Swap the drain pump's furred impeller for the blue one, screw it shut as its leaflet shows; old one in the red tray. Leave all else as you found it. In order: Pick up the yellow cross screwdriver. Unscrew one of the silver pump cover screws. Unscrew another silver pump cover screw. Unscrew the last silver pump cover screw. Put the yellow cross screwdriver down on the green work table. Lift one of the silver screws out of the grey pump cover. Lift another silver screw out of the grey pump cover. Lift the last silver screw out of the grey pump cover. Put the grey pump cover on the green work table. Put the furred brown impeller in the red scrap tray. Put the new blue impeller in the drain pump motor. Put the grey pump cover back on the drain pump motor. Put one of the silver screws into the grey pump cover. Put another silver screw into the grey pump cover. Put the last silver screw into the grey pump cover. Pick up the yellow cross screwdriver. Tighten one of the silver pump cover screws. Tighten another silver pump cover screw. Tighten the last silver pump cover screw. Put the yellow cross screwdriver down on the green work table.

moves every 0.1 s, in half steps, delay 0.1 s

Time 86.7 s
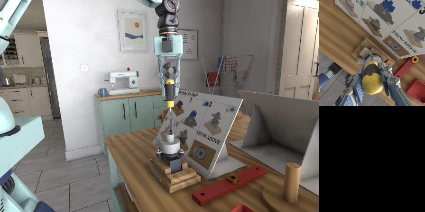C511 R510522408500600500597500476030e435424371

R498540500500604500500
R500530498500566500500
R502510498500522500500
hold
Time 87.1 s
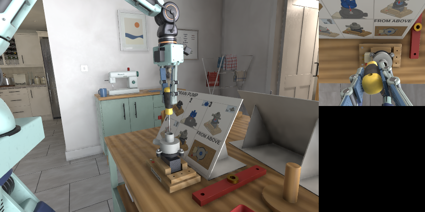C511 R509528408500600500566500425030e435425375

hold
R500500500500500500500
hold
R500502500
R500506502
R500510502
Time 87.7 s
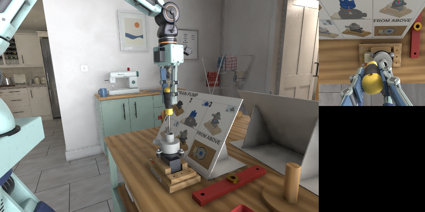C511 R509529408500600500566500425030e435425375

R500512502
R502510500
hold
R500502500
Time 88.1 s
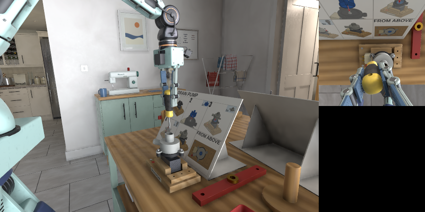C511 R509531409500600500566500425030e436425376

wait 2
R498502500500452500500
R498502502500402500500
R498502502500380500500
R498502500500382500500
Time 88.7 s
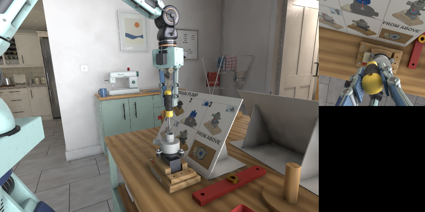C511 R509531409501600500588500453030e436425374

R496502500500382500500e512500474
R496502498500380500500
R498502498500380500500
R498502498500380500500
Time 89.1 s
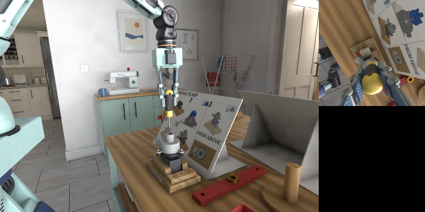C511 R508531409500600500592499539030e438425369

R498500498498378500500
R500500496500380500500
R500500496500382500500e516506472
R500500496500382500500
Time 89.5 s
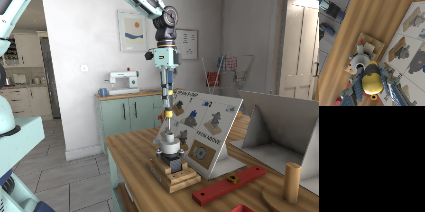C511 R508531409500600500527500596030e441426364

R502500496500380498500
R502500496500380498500
R504500498500380498500
R504500498500380500500
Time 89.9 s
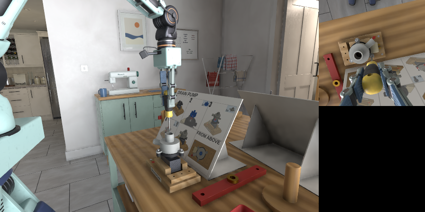C511 R508531408500600500441500581030e444427359

R504500498500382500500e520514470
R504500498500380498500
R504502498502382498500
R504502500502380500500
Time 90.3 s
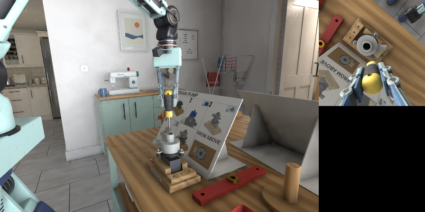C511 R508531408500600500400500505030e448430353

R504502502500382500500e524522470
R504502502500382500500
R504502502502380500500
R502502502502380500500
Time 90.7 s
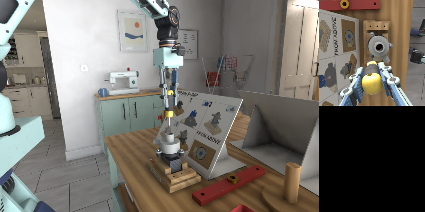C511 R509530408500600499434499425030e453435347

R500502502502382500500
R500502504500380500500e526534472
R500502504500382500500
R500502502500388502500
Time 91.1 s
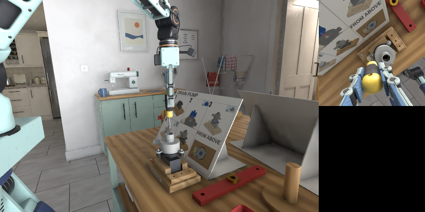C511 R509530409500600500518500402030e458440341

R500502500502430502500
R500502498500476500500
hold
hold
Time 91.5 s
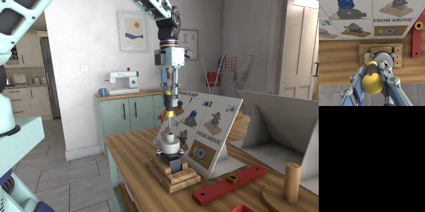C511 R510530409500600501565501424030e461445338

R500496500
R500488500500508500500
R500488498500550500500
R498494498498594500500
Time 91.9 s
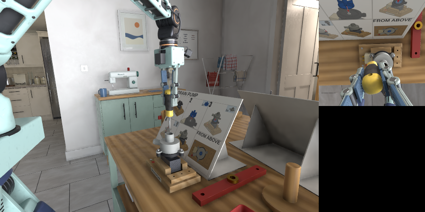C511 R510529409500600500564500423030e461444338

R498498500498614500500
R500498498500618498500e478472520
R498500496500618498500
R498500496500620500500
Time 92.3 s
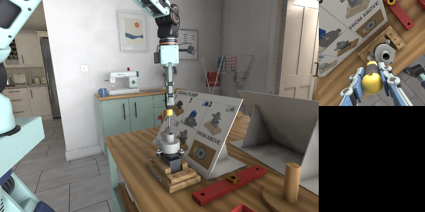C511 R509529409500600500491500400030e456438343

R498498498500620500500
R498498498500622500500
R496498500500618500500
R496500500498618500500
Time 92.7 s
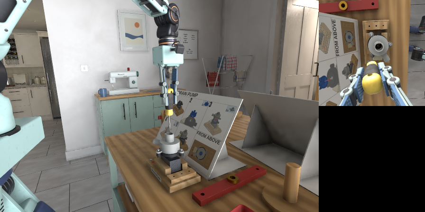C511 R509529408500600500416500445030e450432348

R496500500498620500500e482484526
R496498500500620500500
R496500500500620500500
R498500502500622500500
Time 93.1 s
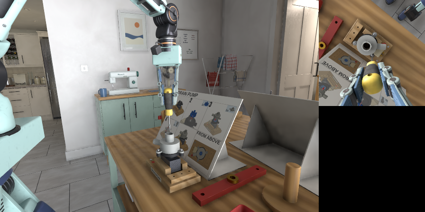C511 R508529408500600500405500530030e446428354

R498500504498618500500
R500498504500618500500
R500498504500622498500
R500498502500622500500e488496520
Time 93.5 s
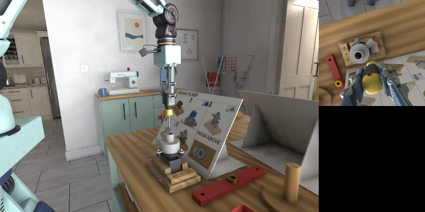C511 R508529409500600500465500593030e442426361

R500500502500620500500
R502500502500618500500
R502500504500618500500
R502498502500618500500
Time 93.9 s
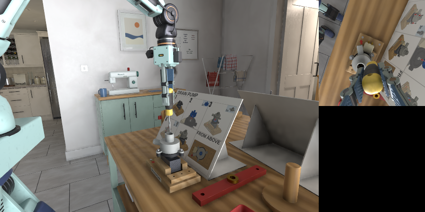C511 R508529409500600500552500585030e440425366

R502500500500620500500
R504500500500618500500
R504500500498620500500
R504500498498618500500e494500516
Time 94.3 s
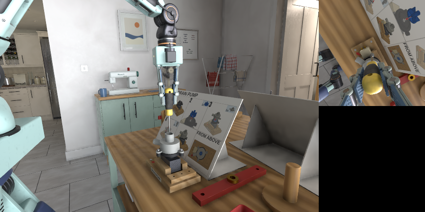C511 R509529409500600501599500513030e437425371

R502500498500620498500
R502502496500612500500
R500506498500568500500
R500512500498516500500
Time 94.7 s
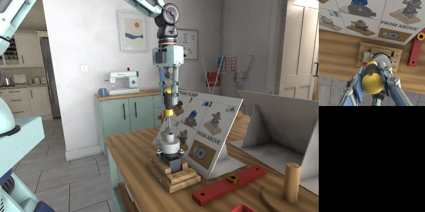C511 R509529408500600500573500432030e436425375

R500508502500454500500
R498504502500406500500
R498502500500384500500
R496502500500380500500
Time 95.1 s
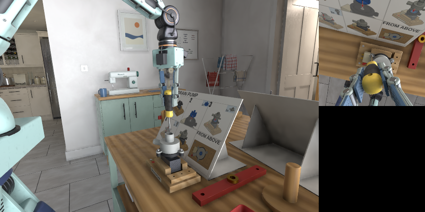C511 R509531409500600500588500452030e437425374

R498502500500378500500
R498502498500380500500e514502472
R498502498500378500500
R498502496500380500500
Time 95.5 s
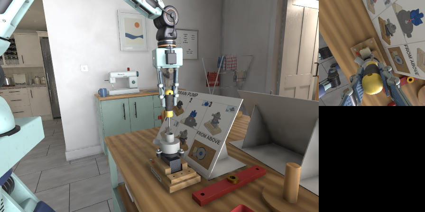C511 R508531409500600500592500539030e439425369

R498502498498380500500
R500502498498380500500
R500502496500380500500
R500502494500380500500e516506470
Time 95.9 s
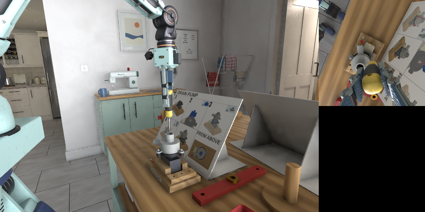C511 R508530409500600500527500596030e441426364

R502502496500380500500
R502502496500380500500
R504502496500380500500
R502502498500378498500
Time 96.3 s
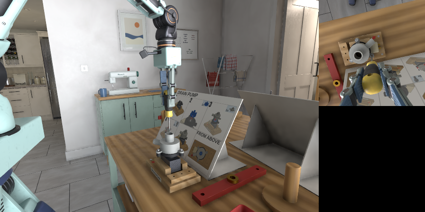C511 R508530408500600500442500582030e444427358

R504502498500382500500e520516470
R504502498500380500500
R506502498500382500500
R504502500500380500500
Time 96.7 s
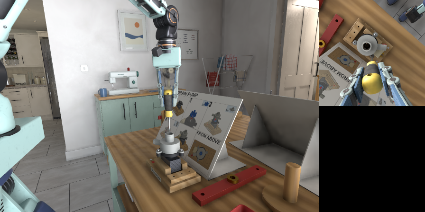C511 R508530408500600500400500505030e448430352

R504502502500380500500
R504502502502382500500e526526468
R504502502502380500500
R502502502502380500500
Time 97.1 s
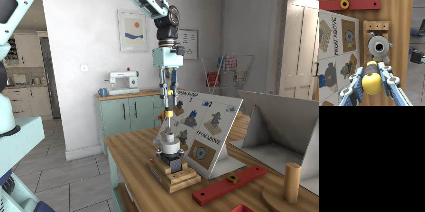C511 R509530408500600499434500425030e453435347

R502502502500380500500
R502502504500380500500
R500502502500382502500e528536474
R500502502500388502500
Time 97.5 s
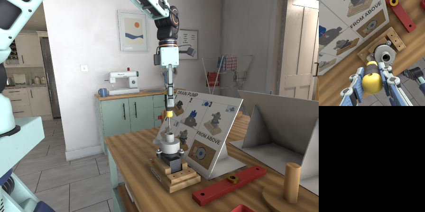C511 R509530409501600500518499402030e458440342

R500502500500430502500
R500502498500476500500
R500502500500496500500
R500502500
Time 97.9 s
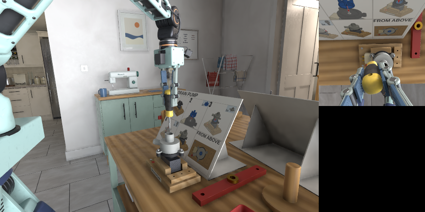C511 R509530410500600500566500424030e461445338

hold
hold
R500496500
R500490500500508500500
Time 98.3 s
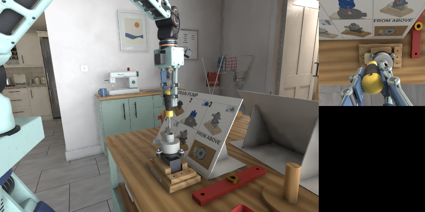C511 R509530410500600500566500425030e461445338

R500488498498550500500
R500494498498596500500
R500498498500618498500
R500498496500620498500e476470518
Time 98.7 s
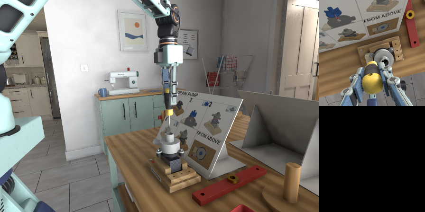C511 R509529409500600499535500406030e459442341

R498498496500618500500
R498500498500618500500
R496498498500618500500
R496498498500618498500
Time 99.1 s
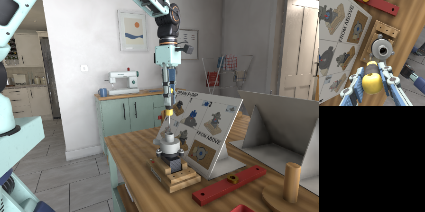C511 R509529408500600500448500415030e454435345

R496498498498620500500
R496500500498620500500e482484526
R498500502500620500500
R498500500500618500500
